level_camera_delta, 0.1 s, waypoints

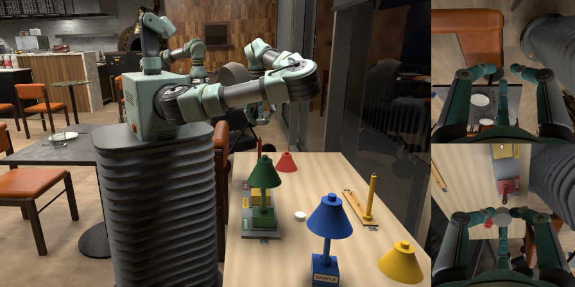R 153 281 1078, 5 100 1, -74 3 67, 29, tips 0 -24 146, 18 10 146, -20 12 146. L -93 270 1601, 0 100 0, 41 0 -91, 29, tips 0 23 146, 20 -11 146, -19 -11 146. Base. Camera 559, -1 32 95, 100 3 0

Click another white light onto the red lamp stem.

R500503499500500500485t500518492i478489488m522486488 L500501501500501500499t500500500i500500500m500500500 B500500500
